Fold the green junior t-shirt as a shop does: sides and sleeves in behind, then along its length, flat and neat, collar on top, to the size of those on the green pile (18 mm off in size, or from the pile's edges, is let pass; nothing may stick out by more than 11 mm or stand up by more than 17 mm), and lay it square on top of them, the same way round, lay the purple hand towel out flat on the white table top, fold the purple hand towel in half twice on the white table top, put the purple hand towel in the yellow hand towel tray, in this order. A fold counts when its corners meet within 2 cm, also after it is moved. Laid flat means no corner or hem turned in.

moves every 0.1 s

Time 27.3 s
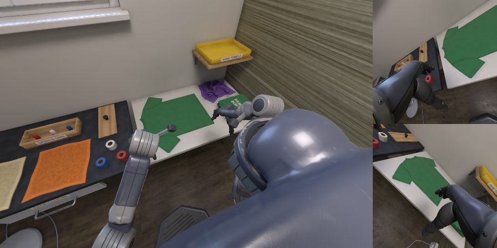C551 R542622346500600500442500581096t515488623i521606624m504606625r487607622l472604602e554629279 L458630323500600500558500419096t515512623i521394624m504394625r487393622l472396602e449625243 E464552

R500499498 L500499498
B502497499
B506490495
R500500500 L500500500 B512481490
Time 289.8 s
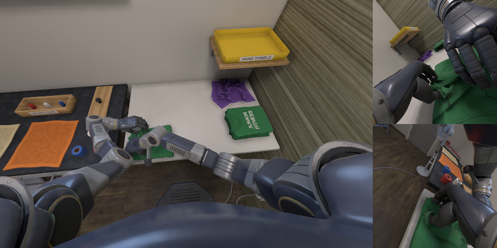C560 R435671306486599498401486499033t515522624i521571625m504570625r488570622l472572609e539624278 L438671340547588504415546474033t515477624i521429626m504430625r488430622l472428609e438619280 E494560

R499499499500500501500t500502500 L500499499500500502500
R496500499500500502500 L499499499500500504500
R494500499500500503500 L498500499500500505500
R493500499500500503500 L497500499500500506500
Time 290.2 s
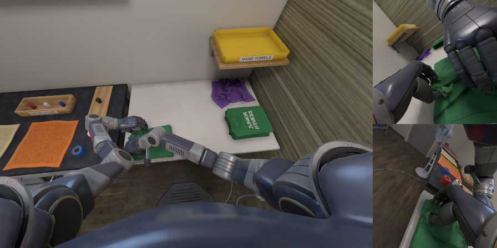C560 R433672306483599498401483499032t515523624i521570625m504570625r488571622l473572609e538624279 L436672340541591504413541473032t515476624i521430625m504430625r488430622l472428609e439619279 E494560

R493500499500500503500 L495500498500500507500
R492499498500500504500 L494499498499500507500
R491500498500500505500 L493499498499500507500
R490500499499500505500 L492500498499500508500
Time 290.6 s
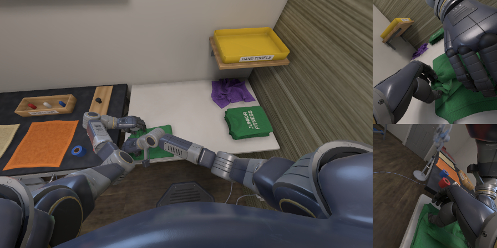C560 R428672305477597498403477499032t515523624i521570625m504570625r488571622l473572609e537623279 L433672339531595503409531473032t515476624i521430625m504430625r488430622l472428609e440620278 E494560

R489499499499500505500 L490501498499500509500
R488499498500500505500 L489500499499500509500
R488500498500500505500 L486500498499500509500
R489500498500500505500 L483499498500500509500
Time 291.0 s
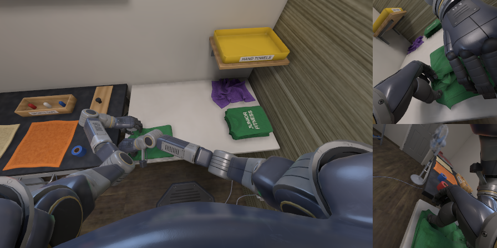C560 R422672305470595497405470499032t515523624i521570625m504570625r488571622l473572609e534622280 L426673339518598502405518473032t515476624i521430625m504430625r488430622l472428609e439620277 E494560

R492499498500500505500 L483499498500500509500
R494498499499500504500 L484499498499500509500
R496496499499500503500 L487499499499500507500
R497492499500500502500 L489497499499500506500
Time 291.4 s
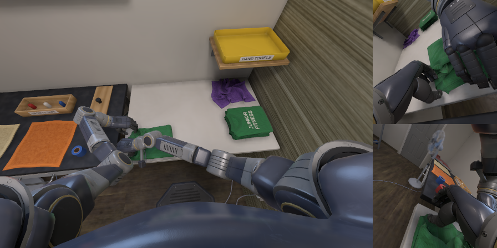C560 R419671305465594496406465499032t515523624i521570625m504570625r488571622l473572609e533622281 L419673339506600501404506473032t515476624i521430625m504430625r488430622l472428609e438620278 E494560

R498490500500500502500 L492492498500500505500
R499489500 L494487498500500504500e502499503
R500490500500500501500 L496486498500500503500e502498504
R501491499500500501500 L497486499500500502500
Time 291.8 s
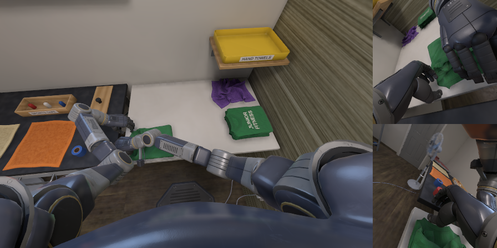C560 R418667305464593496407463499032t515523624i521570625m504570625r488571622l473572609e533622281 L415668338501600501404501472032t515476624i521430625m504430625r488430622l472428609e438620278 E494560

R501494499 L499492499
hold
L501499499
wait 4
R502499499
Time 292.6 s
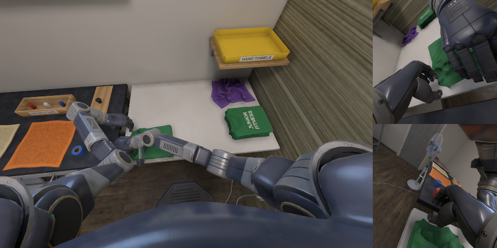C560 R418666305463593496407463499032t515523624i521570625m504570625r488571622l473572609e533622281 L415666338500600500404501473032t515476624i521430625m504430625r488430622l472428609e438620278 E494560

hold
hold
hold
R504496500499503499500t500491500i500509500m500509500r500509500l500509500
R507492501499507497500t500483500i500517500m500517500r500517500l500518500
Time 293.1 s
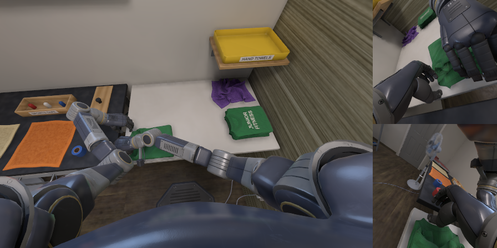C560 R419665305464593496407464501035t515522624i521572625m504572625r488572622l472574609e534622280 L415666338500600500404501473032t515476624i521430625m504430625r488430622l472428609e438620278 E494560

R509490501498509496500t500476500i500524500m500521500r500519501l500520498
R511490502498510496500m500518500r500517500
R512489504497510495500i500509500m500510500r500511499l500507497
R513490504497511494500
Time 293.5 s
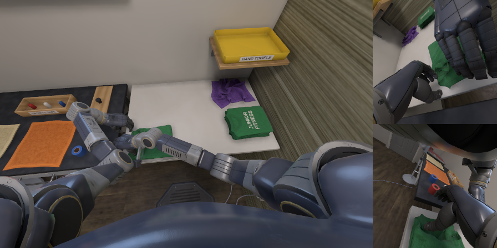C560 R424661307470595497406471516081t515499624i521595625m504595625r487594622l473592608e536624277 L415666338500600500404501473032t515476624i521430625m504430625r488430622l472428609e438620279 E494560

R514491505497513494500
R516492505497514494500
R517494505497514494500
R519497506497515494500
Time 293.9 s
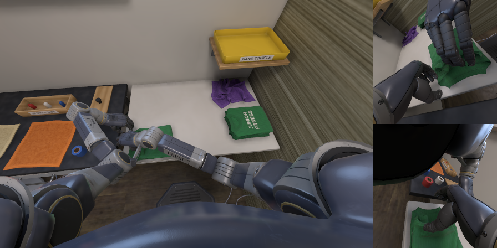C560 R430658309478598498409480536083t515498624i521596625m504596625r487597621l473594607e538625274 L415666338500600500404501473032t515476624i521430625m504430625r488430622l472428609e438620279 E494560

R520499507498516495500
R520500508499517496500
R521501508499517496500
R521501508499517495500
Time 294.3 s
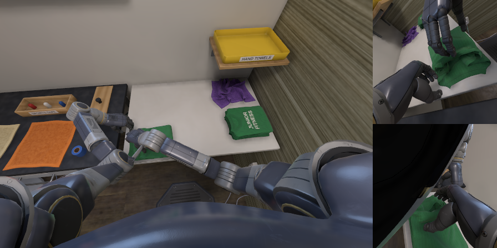C560 R439658313485599500420488559082t515498624i521596625m504596625r487597621l473594607e540627270 L415666338500600500404501473032t515476624i521430625m504430625r488430622l472428609e438620279 E494560

R521502508499517495500
R521504509499517496500
R521505509498516496500
R521505509498514496500
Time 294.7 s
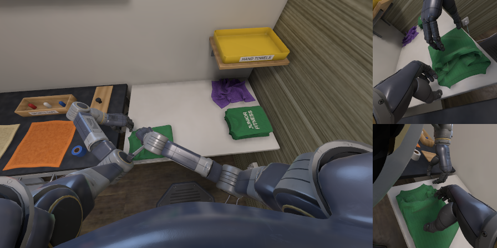C560 R449660318492600501438494578082t515498624i521596625m504596625r487597621l473594607e541628267 L415666338500600500404501473032t515476624i521430625m504430625r488430622l472428609e438620279 E494560

R520506509499513496500
R519507508500513496500
R518508507499512497500
R516508507499511497500
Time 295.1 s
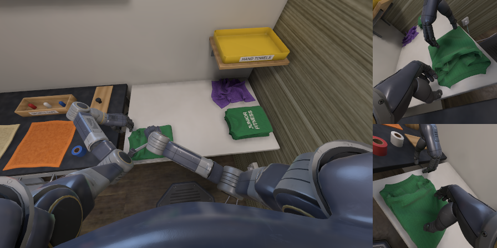C560 R457663321497600500454498589082t515498624i521596625m504596625r487597621l473594607e542628266 L415666338500600500404501473032t515476624i521430625m504430625r488430622l472428609e438620279 E494560

R514508507500510497500
R512506505500508498500
R508504502
hold
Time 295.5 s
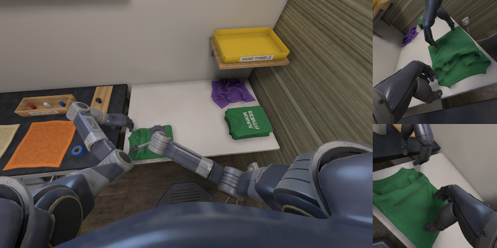C560 R462666324500600500464500593082t515498624i521596625m504596625r487597621l473594607e542628266 L415666338500600500404501473032t515476624i521430625m504430625r488430622l472428609e438620279 E494560

R501499500500500500500
hold
hold
hold
